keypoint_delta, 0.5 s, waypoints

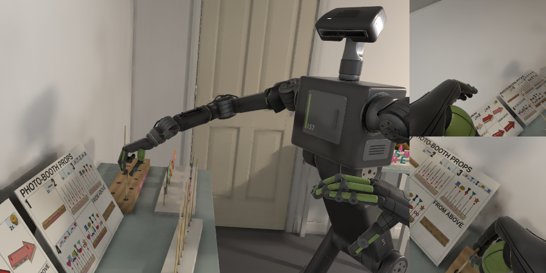R -242 458 1217, -19 95 -24, -93 -25 -25, 5, tips 14 34 124, 16 58 126, 4 51 122, -10 40 66, -22 38 59. L 246 264 550, -74 62 28, 58 79 -21, 96, tips 15 12 123, 21 -106 124, 4 -106 125, -13 -107 122, -28 -104 102. Base. Camera 1371, 2 24 97, 100 -8 0

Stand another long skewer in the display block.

R508462488504502502495499499t500499500i500500500m500500499r500500500l500500500 L500500500500500500500500500 B500500500
